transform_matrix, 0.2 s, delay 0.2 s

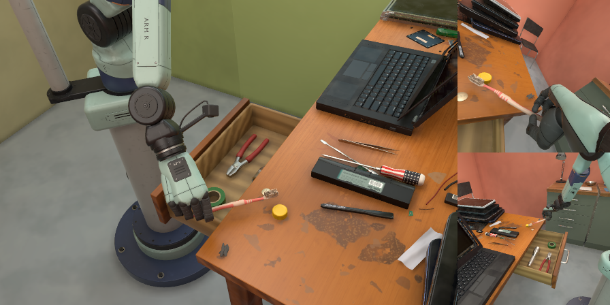R 161 -553 792, 10 -12 -99, 16 -98 14, 0, tips 18 36 106, 19 55 108, 6 45 63, -10 43 56, -22 41 51. Camera 173 -1063 1447, 7 71 -70, 98 -20 -10
matrix: 0.982 0.157 0.102 0.161 0.169 -0.978 -0.124 -0.553 0.080 0.139 -0.987 0.792; gripper: 0.000; thumb: 0.018 0.036 0.106; index: 0.019 0.055 0.108; middle: 0.006 0.045 0.063; ring: -0.010 0.043 0.056; little: -0.022 0.041 0.051

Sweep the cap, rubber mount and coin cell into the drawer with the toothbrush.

matrix: 0.977 0.209 0.035 0.161 0.211 -0.968 -0.133 -0.549 0.006 0.138 -0.990 0.767; thumb: 0.021 0.055 0.094; index: 0.022 0.038 0.095; ring: -0.010 0.042 0.057
